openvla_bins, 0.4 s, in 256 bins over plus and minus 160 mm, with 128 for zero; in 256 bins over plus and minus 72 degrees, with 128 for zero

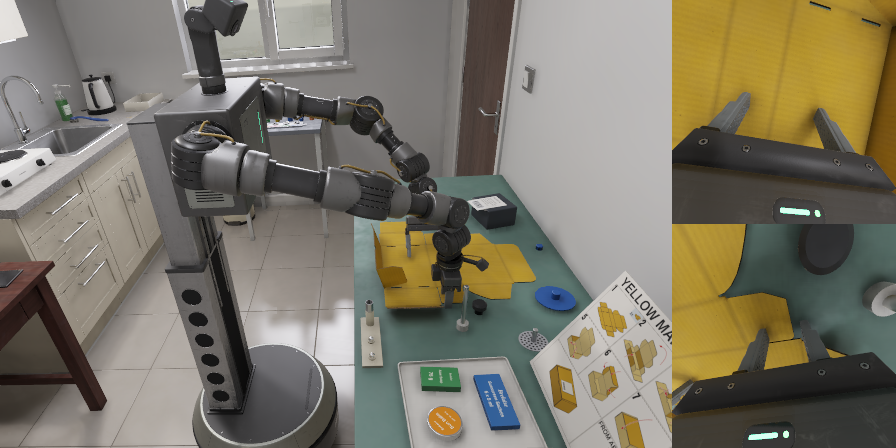R 312 207 1230, 9 81 57, -4 58 -82, 45. L 289 95 1420, 4 100 0, -100 4 7, 89. Base. Camera 829, -7 -86 -50

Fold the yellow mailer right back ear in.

128 124 138 128 128 128 103 128 128 128 128 128 128 209 128 128 128
